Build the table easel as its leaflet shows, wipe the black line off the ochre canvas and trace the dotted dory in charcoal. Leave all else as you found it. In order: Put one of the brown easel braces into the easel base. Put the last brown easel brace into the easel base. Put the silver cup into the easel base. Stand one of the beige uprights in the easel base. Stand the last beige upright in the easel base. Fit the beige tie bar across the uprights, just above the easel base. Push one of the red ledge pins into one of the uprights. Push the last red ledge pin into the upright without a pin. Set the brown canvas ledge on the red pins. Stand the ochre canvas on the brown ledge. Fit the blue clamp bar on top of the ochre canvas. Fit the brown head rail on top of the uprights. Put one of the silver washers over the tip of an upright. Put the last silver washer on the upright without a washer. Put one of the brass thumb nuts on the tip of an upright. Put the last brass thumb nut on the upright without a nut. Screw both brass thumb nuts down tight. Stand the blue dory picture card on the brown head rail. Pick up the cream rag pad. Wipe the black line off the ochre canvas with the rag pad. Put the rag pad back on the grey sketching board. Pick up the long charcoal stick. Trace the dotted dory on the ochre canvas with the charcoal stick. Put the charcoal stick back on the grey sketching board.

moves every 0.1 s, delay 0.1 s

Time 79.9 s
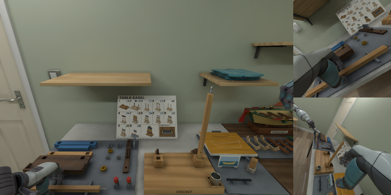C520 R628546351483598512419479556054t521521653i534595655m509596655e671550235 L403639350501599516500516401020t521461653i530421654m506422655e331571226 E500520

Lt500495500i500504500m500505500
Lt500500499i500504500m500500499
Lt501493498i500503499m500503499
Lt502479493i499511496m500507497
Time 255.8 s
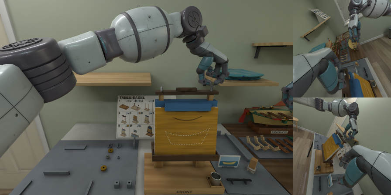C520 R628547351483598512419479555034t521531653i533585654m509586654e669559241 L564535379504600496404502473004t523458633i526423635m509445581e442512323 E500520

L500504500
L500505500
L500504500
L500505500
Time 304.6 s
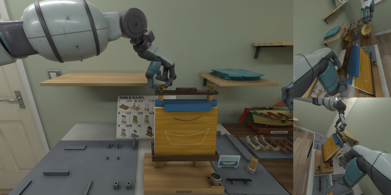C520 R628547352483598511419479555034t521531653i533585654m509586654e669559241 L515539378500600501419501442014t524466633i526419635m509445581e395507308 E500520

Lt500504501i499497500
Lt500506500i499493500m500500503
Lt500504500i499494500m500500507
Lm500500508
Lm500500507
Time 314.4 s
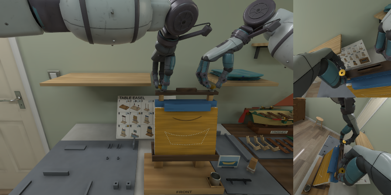C520 R566534380503600500409503542019t521539652i534577654m509581654e641534291 L515535378499600502511502401020t523462653i533421654m509422654e411491308 E500520

R499500500502551501500t501518494 L499500501500552500500e458532500
R500501500502549501500i499493498m499488496 L499500501500549500500
R500501500502547501500 L499500501500547499500
R500500500502546500500e500485496 L499500501500546499500
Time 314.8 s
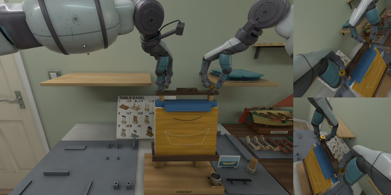C520 R566534380502600500458501591018t521539652i534576654m508580654e647531283 L515535378499600502443501418020t523462653i534421654m509422654e398505309 E500520

R500501501501545500500 L499500501499545500500
R500501501501545500500 L500500501499545501500e508532515
R500501501501546499500 L500501501499546500500
R500501500501547499500e476481521 L501501501499547500500
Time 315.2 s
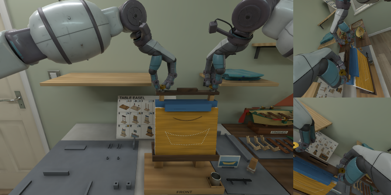C520 R566533380501600500521500598018t521539652i534576654m508580654e642524287 L515534378499600503405500468020t523462653i534420654m509422654e400518315 E500520

R500501500501549499500e471479524 L500501501499550501500
R500501500500550499500e467467521 L501501500499551502500
R500501500500546499500e467453512 L501501499499546502500
R500501500500539499500e468441501 L501501499499539502500
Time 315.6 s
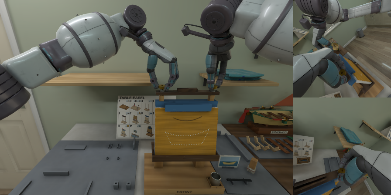C520 R565533380500600501578499562018t521539652i534576654m508580654e630511293 L515534378501600502407500536020t523461653i534420654m509423654e416525322 E500520

R501500499500525499500e477457498 L501501499500525501500e532503509
R501500499500511499500 L501501499500511501500
hold
hold
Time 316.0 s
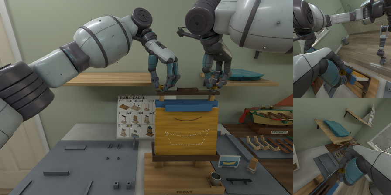C520 R565533380501600501590498543018t521539652i534576654m508580655e625500293 L515534378501600502417500556020t523462653i534421654m509423654e424525324 E500520

Lt499481494m499508497
Rt501511498i499495499m500493498 Lt500489497i499506498m499505498
R501501499500499500500t500502500i500499500m500499500 L500501499500498501500t500498500i500501500m500501500
R501501499499492500500t500499500i500501500m500501500 L500502500500492501500t501501500i500499500m501500500
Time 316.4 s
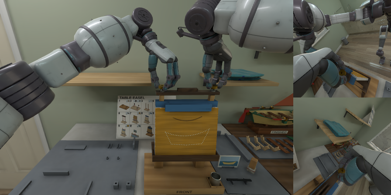C520 R566533380502600501590498543020t521539653i534577654m508581655e625500293 L515534378500600502417499556021t522462653i534420654m509422654e424525324 E500520

R500501500499478500500e516504488 L500501500500479500500m501499500
R500502500499465500500t499500499i500501499m500501499 L500501500500465499500t500500499i500499500m500499500
R500500499500454500500t499500500i500501500m500501500e535516474 L499500499500454499500t501500500i500498500m500499500e450495484
R500499498500449500500t499497500i500504500m500504500 L499499499500449498500t501503500i500496500m500496499
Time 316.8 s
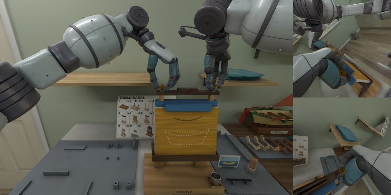C520 R565534380502600500563499577023t522537653i534579654m508582654e634504286 L515535378499600502401499515024t522464653i534419654m509420655e412525321 E500520

R501499498500449501500t499494500i500507500m500504500e535524474 L500498499501449498500t500505500i500495500m500494499e457481478
R501500499500452501500t499494500i500507500 L500499499501452498500t499505500i500496500m500494499
R501499500500453501500i500504501 L501499500501454498500i500498500m500497500e477471481
R501500501499454501500t500498501 L500500500501454497500m500500501
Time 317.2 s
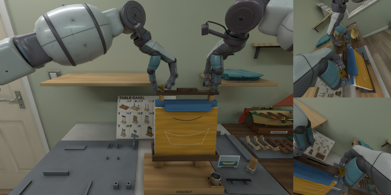C520 R566534380503600500500500600034t521531653i534586654m508586654e645513278 L515535378499600501414499449035t522469653i534414654m509414654e398516313 E500520

R500499501499455502500m501500500e512519493 L500499500501454498500
R500499501499454502500 L500499500501454498500
R500498500500453502500 L501499500501454499500
R501500501500453501500e494514514 L501500500501453499500e525480502
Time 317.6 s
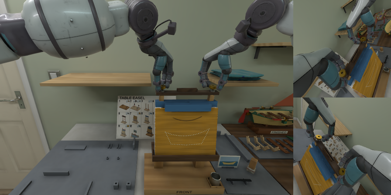C520 R565534379503600500439501579035t521530654i534586655m509586654e648521279 L515535378500600501462501407035t522469653i534414654m509415655e400503309 E500520

R501500502499452501500 L501500500501452499500
R500499502499451501500t501504500i500497500m500498500 L501500500501451499500t499499500i500501500m500502500
R500500502499447500500t501506500i500494500m500494500e471506535 L501499501501447500500t499495500i500505500m500505500e550473504
R500500501499445500500t500506500i500494500m500491500 L501500500500445500500t500492500i500508500m500505500
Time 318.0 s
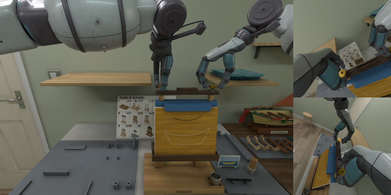C520 R566534379502600501402502522030t521533654i534583655m509584654e641524289 L515535378501600501531501405032t521468653i534415654m509416655e415495311 E500520

R499499501498450500500t500505500i500494500m500495500 L501499499500450501500t500491500i500510500m500505500e554483504
R499500501498460500500t500500499i500494500m500495500e465498531 L500500500500460501500t500497500i500505500m500505500e545484500
R498499501499476499500t500506498i499497499m500498499 L500499500501476501500t500501500i499500500m500501500
R499498499500494499500t501514496i499495498m499495498 L500499500501494501500t502493498i499502499m499504498e509489495
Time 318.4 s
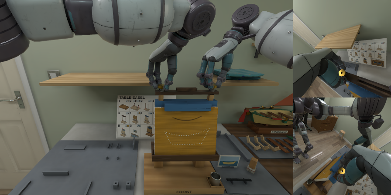C520 R566534379501600501406501466022t522535653i534578655m509578655e628524300 L515534378501600502577501436022t520464653i534422655m509421655e431489311 E500520

R499499499500516499500t501522494i498492497m499493497 L499499499501515501500t503485496i499505498m499506497e487491493
R500498498500533500500i499491497m499493497 L500498499500532501500t502486496
R500498498501545500500t502520494i499490497m500491496 L499498498500545501500t501487496i499506498
R499499499502551501500e537497461 L499499500500552501500t501485495i499508498m500508497
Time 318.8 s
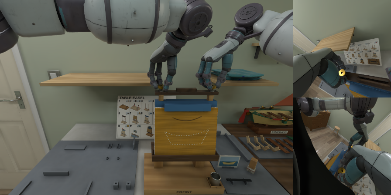C520 R566534380503600500400503504019t521538653i534577654m509578654e636525293 L515535378499600501547501412020t522461653i534422654m509421654e421489310 E500520

R499499499502552501500i498490497 L498498500501553500500t501483494i498509497
R499498499502551501500 L498498500500551500500
R500498499502549501500e520489470 L499498500500548500500t500482494i498510497m500509496
R500499500503547501500 L499498501500547499500t500482495
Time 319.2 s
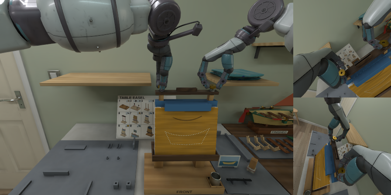C520 R566534380503600499428502570019t521538653i534577654m509578654e647521280 L515535378498600502477501403019t522461652i533422654m509422654e403501309 E500520

R500499499502546501500 L499498500500547499500e476534504
R499499499502546500500 L499499501500546499500
R500499500502546500500 L499499501500545500500
R500499500502546500500 L500499501499545500500e505530512
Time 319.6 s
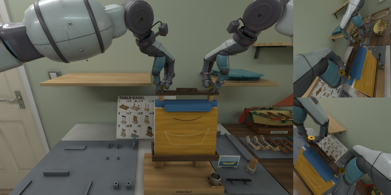C520 R566534380501600500485500599019t521538653i534577654m509578654e647515277 L515535378499600503423501437019t522461653i533422654m509422654e397515312 E500520

R500499500501546499500 L500499501499546500500
R500499500501547499500 L501499501499547500500e523519515
R499499500501549499500 L500500501499550501500
R500499500501551499500 L501500500499552501500e546511519
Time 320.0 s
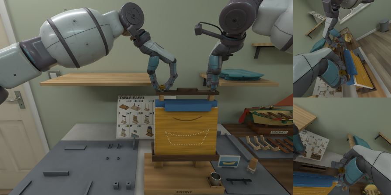C520 R566534380500600500550500587019t521539653i534577654m509578654e638507284 L515535378500600503400500499019t522461653i533422654m509422654e406523318 E500520

R500499500501549499500 L502500500499549501500
R500499500500543498500e464482524 L502500500499543501500
R500499499500528498500 L501500499499528501500
R500498499500512498500 L501500498500512501500
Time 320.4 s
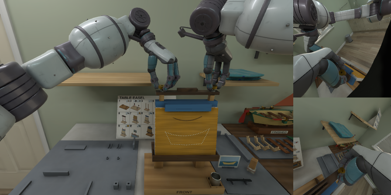C520 R566534379501600501589499545018t521539653i534577654m509578654e626500292 L515535378501600502416500554019t522461653i533422654m509422654e423525324 E500520

R500498499500503499500
L500499498500500501500t499486496i499507498m500507498
Lt499488496i499506498m500506498
Rt501511497i499494498m500494498 L500500500t500493498i500503499m500503499
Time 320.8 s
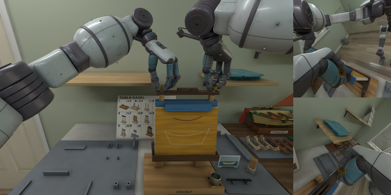C520 R566534380502600501590498543019t521539653i534577654m509578654e625500293 L515534378500600502417499556019t521461653i533423654m509421654e424525324 E500520

R500499499500498500500t500501500i500499500m500499500 L500500500500499500500t501499500i500501500m500501500
R500499499500491500500t500499500i500501500m500501500 L500500499500491500500t501500500i500499500m500500499
R500500499500477500500e517504487 L500500499500477500500t501500500m500499500e472498493
R499500499499464500500t499499500i500501500m500501500 L499500500500464499500t501500500i499498500
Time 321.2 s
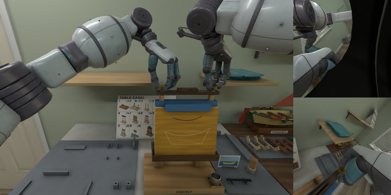C520 R566534380502600501583498556022t522537653i534579655m509579654e628501291 L515535378499600502410499543022t521464653i534422654m509420654e420525323 E500520

R500499499499454500500m500501500e535516474 L499499499500454498500t501500500m500499500e451492483
R500500499500450500500t499496500i500504500m500505500 L500499499501450498500t501504500i500495500m500495500
R501500499500450501500t500493500i499506500m500507500e534524474 L500498499501450498500t501506500i500494500m500494500
R501500499499452501500 L501499500501453498500t500506500i500494500
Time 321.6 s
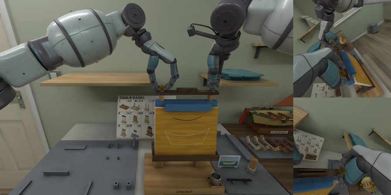C520 R565534380503600500530499595030t521533653i534583655m509584655e641509281 L515535378498600502403499477030t522467653i533417654m509416654e402520316 E500520

R501499500499454501500t500497500m500502500 L500499500501454497500t500503500i500497500m500498500e477470480
R501501501499455502500 L500500500501455498500
R501500501500455502500e512519493 L500499500501455498500
R501500501499454502500 L501499499501455499500
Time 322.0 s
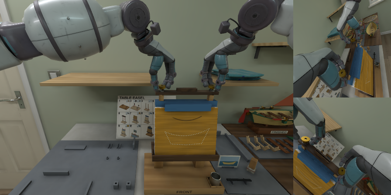C520 R566534379503600500467501594035t521530653i533586655m509586655e648517277 L515535378500600501436501423036t522470653i533414654m509414654e397507309 E500520

R501500501499454501500 L501499499501454499500e517473496
R501501501499453501500 L501500500501453499500e525493508
R500501501499452501500 L501500501501452499500e534497513
R499500502498451501500t500503500i500497500m500497500 L501501501500451500500t500498500i500501500m500502500
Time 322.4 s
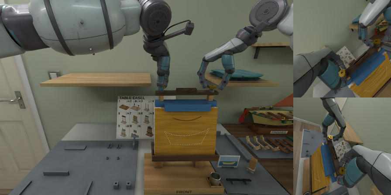C520 R566534379503600502415501553035t521530653i533586655m509586655e646523282 L515535378501600501497501400036t522470653i533414654m509414654e406502311 E500520

R499500502498447500500t500506500i500494500m500494500e470505537 L501500501500447500500t500494500i500505500m500506500e551477506
R499500500498446500500t500506500 L501500499500446500500t500491500i500508500m500509500e556473503
R499500500498451500500i500494500m500495500 L501499499500451501500t500496500i500510500m500505500e554470497
R499500500498462499500t500504500i500494500m500498500 L500498499500461501500t500497500i500504500m500505500
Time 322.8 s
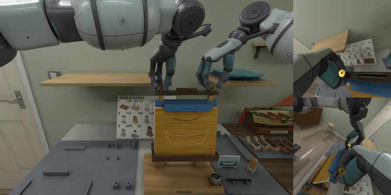C520 R566534380501600502401501484024t521535653i534580655m509580655e633525296 L515535378502600502564500423023t521464653i534420655m509421655e425492312 E500520

R499500500498478499500t500503499i500497499m500498499 L500498499500478502500t501497499i500500499m500502499
R499499500499497499500t501511497i499495498m500495498 L500499500500497501500t502488497i499503499m500505498e507496499
R499500500499517499500t501517495i499493497m499492497 L500499500500517501500t503480494i499507497m499508496e484498496
R500499498500534500500t501513496i499495498m499494497 L499499499501534501500t502484496i499507498m499507497
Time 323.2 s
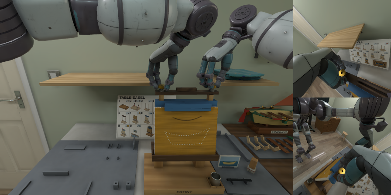C520 R566534380502600501403502475020t521537653i533577654m509579654e630524299 L515535378500600502571501429021t522462653i534420654m509422654e429489311 E500520

R500499498501546500500t501514496i499495498m499493497e536498465 L499499498500546501500t501487497i499508498
R500499498501552500500t502516496i499494498m500491497 L499499499500552501500t501485496i499509498m500508498
R499499499502552501500t502517495i499492498m500490497e532493462 L499499499500552501500t501483495i499511497m500509497
R499499500502551502500 L498499500500550500500t501482494
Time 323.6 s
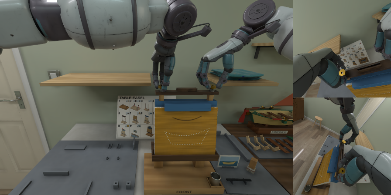C520 R566534380503600500409503542020t521538653i533577654m509579654e643523285 L515535378498600502510502401020t523462653i534420654m509423654e410497310 E500520

R500499500502549501500t502519494i499491497m499489496 L499499501500549499500t501481494i498512497m500509496
R500500499502548501500i499492498e511485479 L499499501500548499500
R500500499502547501500 L499499501500547500500
R500499499502547500500 L499500500500547500500
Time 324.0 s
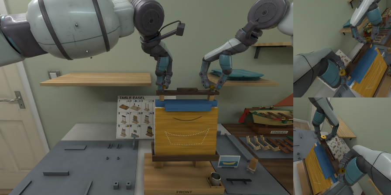C520 R566534379502600500456501590019t521538652i534576654m508579654e648518277 L515535378499600502445501416019t523461653i534420655m509423654e398510311 E500520

R500500500501547500500 L500500501499547500500
R500500501501546500500 L500500501499546500500e509528513
R500500501501545499500 L500500501499546500500e515519512
R500500500501546499500 L500500500499546500500
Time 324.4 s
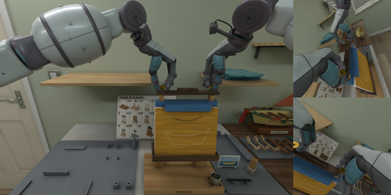C520 R566534380501600500520500598019t521538652i534576654m508579654e644511279 L515535378499600503405500467019t523461653i534420655m509423654e400521315 E500520

R500500499501549499500 L501501500499548501500e535515517
R500500500501551499500 L501501500499551502500
R501500500500548499500 L501501499499548502500t500481494
R501499500500542499500e465483524 L501501499499542501500e547501512
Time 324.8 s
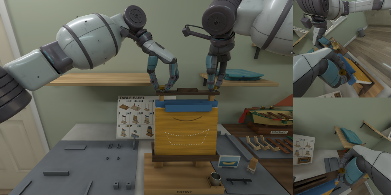C520 R566534380500600501577499563019t521538652i534576654m508579654e631504289 L515535378501600503406500535019t523461653i534420655m509423654e417527323 E500520

R501499499499527498500 L501501499499526501500
R500499498500511498500 L500500499500511502500
R500499498500502499500t502516495m500490496
Rt502517495
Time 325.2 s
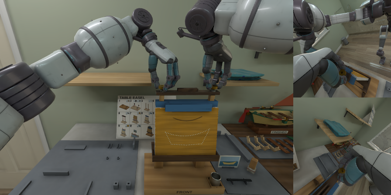C520 R566534380501600501590498543019t521538652i534576654m508579654e625500293 L515535378500600502417499556019t522461653i534421655m509423654e425526324 E500520

Rt502518495i498492497m500489496
hold
hold
R500500499500499500500t502517495m499490496 L500501499500499500500t500483495i499510497m499508497
R500500499500495500500t501508498i499497499m500496498 L500501499500495500500t500492498i499505499m500504499
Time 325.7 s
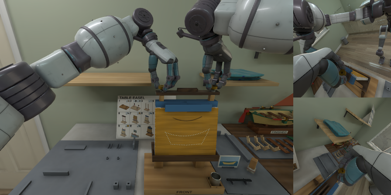C520 R566534380502600501590498543019t522538653i533576654m509579655e625501293 L515535378500600502417499556019t522461653i534421655m509423654e425526324 E500520

R500500499499483500500t500499500i501500500m500501500 L500501499500483500500t501500500i500499500m501500500
R500500499499469500500i500501500e524507482 L499501499500469499500t501500500m500499500
R500500499499456500500m500501500 L499500499500457499500t501500500i500498500
R500500498500450500500t499499500i499501500m500501500e537519472 L499500499501451498500t501500500m500499500e449490481
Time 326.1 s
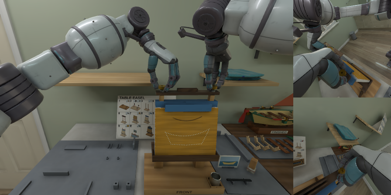C520 R565534380502600500568499574023t522536653i534578654m509580655e633504287 L515535378499600502402498520023t521464653i534419655m509421655e413526321 E500520

R501500498500449500500t499498500i500501500m500502500 L500500499501450498500t501501500i500498500m500499500
R501499499500451501500t499494500i500506500m500506500 L500499499501451497500t501505500i500495500m500493500
R501500500499452501500i500507499m500506499e525523481 L500499500501453497500t500507500m500493499e473474480
R500501500499453501500t500497500i500507499 L500499500501455498500t500505500
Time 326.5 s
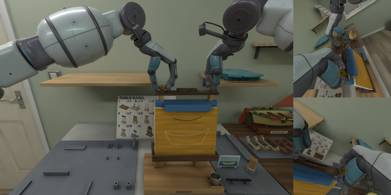C520 R566534380503600500505500600032t521531653i534583654m509585655e645513279 L515535378499600502412500453032t522468653i534415655m509416654e398517314 E500520

R500499500500454501500t500499500i500503500m500501500 L500498500501455498500i500499500m500498500
R501499501500454502500i500500501e508519497 L501499499501455498500e503465488
R501500501499454502500 L501499500501454499500
R501500501499453501500m500499500 L501499500501453499500m500501500e522479501
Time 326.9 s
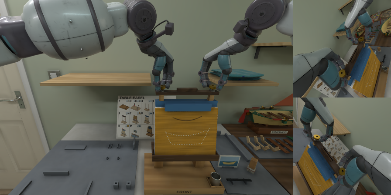C520 R566534379503600500444501583036t521530653i534586655m509587655e648520278 L515535378500600501458501409036t522470653i534414655m509414654e399504309 E500520

R501500501499452501500 L501499500501452499500
R500500502499451501500i500499500m500499500e482510527 L500501500500452499500t500499500i500502500
R499501502499448501500t500503500i500495500m500496500 L500500501500449500500t500495500i500505500m500504500
R499500501499445500500t500507500m500492500e466503539 L501499500500445500500t500492500i500506500m500507500e555477505
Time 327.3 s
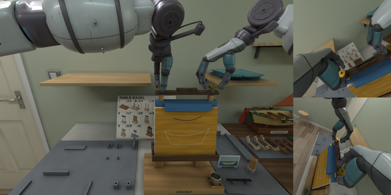C520 R566534379502600501404502527034t521531653i534584655m509585655e641525288 L515535378501600501525501403033t522469653i534416655m509415654e413497311 E500520

R499500501499448500500t500510501i500494500m500495500 L501499500501448501500t500490500i500506500m500510500
R500499501499456500500t500505501i500494500m500495500 L501500500500456501500t499496500i500506500m500505500e550477498
R499500501499472500500t500497500i500494500m500499500 L500500500500472501500t500500499i500502500m500501500e534478494
Rt500504498i500498499m500496499 Lt502492497i499504498m500503498
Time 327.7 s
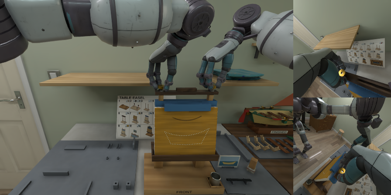C520 R566534379501600501405501468023t522535654i534577655m509580655e628525300 L515535378501600502576500435023t520464653i534421655m509421655e431488311 E500520

R499500499500509499500t500514495i499496498m500493497 L499499498501509501500t503483495i499507497m499507496
R499500499500527499500t501523493i499494497m499490496e522499480 L499499499500527501500t503480495i498509497m499509496
R500499499500542500500t502521494i499493498 L499498499500542501500t502486497i499507498m499506498
R500499499501551500500i499493498m499489496e537498462 L499498499500551501500t501485496i498509498m500507498
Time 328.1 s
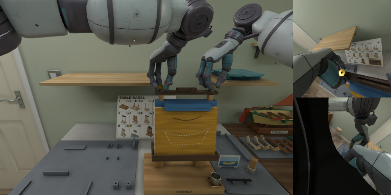C520 R566534380503600500400503499019t521538652i534576654m509579654e635524294 L515535378499600501552501415020t522462653i534420655m508422654e423489310 E500520

R500499499502553501500 L499498499501553501500t501483495i499511497m500508497
R500499499502551501500e529492463 L499499500500551500500
R500499500502549501500 L499499501500549500500t501481494i499513496m500509496
R500499500502548501500 L499499501500548499500
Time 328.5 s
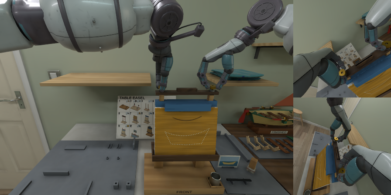C520 R566534380503600499425503566019t522538653i534576654m509579654e646522281 L515535378498600502482501402020t522462653i534421655m509423654e404500310 E500520

R500500500503547501500e508486483 L499499501500547499500
R500499500502546500500 L499499501500546500500
R500499500502545500500 L499499500500546500500
R500500500502545500500 L500499501499545500500e502531511
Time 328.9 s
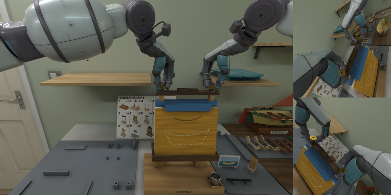C520 R566534380501600500481500598019t522538653i534576654m509579654e647516277 L515535378499600503426501433020t522462653i535421655m509423654e397514312 E500520

R500500500501545499500 L500500501499545500500
R500499500501545499500 L500500500499545500500e521518515
R500499500501547499500 L500500500499547501500
R501500500500550499500 L501500500499550501500e541512518
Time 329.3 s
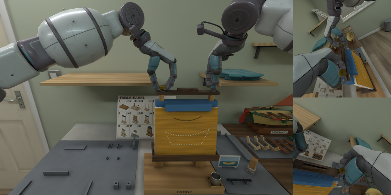C520 R565534380501600501544499590019t522538653i534576654m509579654e640508283 L515535378500600503400500492019t522461653i535421655m509423654e404523318 E500520

R501500500500549499500 L501500500499550501500
R501499500500545499500e464481525 L501500500500545501500
R501499499500534499500 L501500499500534502500
R500499498500518498500t500519494 L500500498500518502500
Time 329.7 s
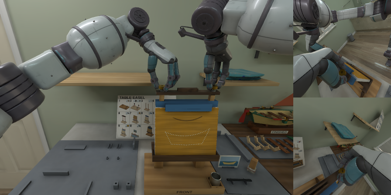C520 R566534380501600501588499547019t522538653i534576654m509579654e626501292 L515535378501600502414500552019t522461653i535421655m509422654e422526324 E500520

hold
R500499498500500499500
hold
Rt500515496i499495499m500491497 Lt501485496i498510498m499507498
R501500499500498500500t500506499i500498500m500497499 L500500499500499500500t500494499i499504499m500503499
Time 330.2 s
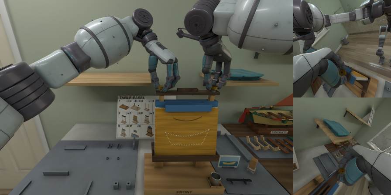C520 R565534380502600501591498542019t522538653i534576654m509579655e625501293 L515535378500600502417499556019t522461653i535421655m509423654e425526324 E500520

R500500499500496500500t500499500i500501500m500501500 L500500499500496500500t500501500i500499500m501500500
R500500499500484500500e513501489 L500501500500484500500m500499500e480499495
R500500499499469500500 L499501500500470500500i500499500
R500500498499457500500t499500500i500501500m500501500e534514475 L499500499501457499500t501500500i500499500m500499500
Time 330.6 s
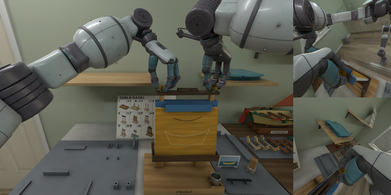C520 R566534380502600500584498555023t523536653i534578654m509580655e629502290 L515535378500600502410499544023t521464653i535420655m509421654e418525322 E500520

R500500498500450501500t499498500i500502500m500503500 L500498499501450498500t501502500i500497500m500498500
R500500499500449501500t499494500i500506500m500507500e537523472 L500498499501449498500t501505500i500495500m500494499e454482478
R500500499500450501500i499507500 L500498499501451497500t500506500
R500499500500452501500m500503500 L500499499501453497500t499504500i499497500m500496500
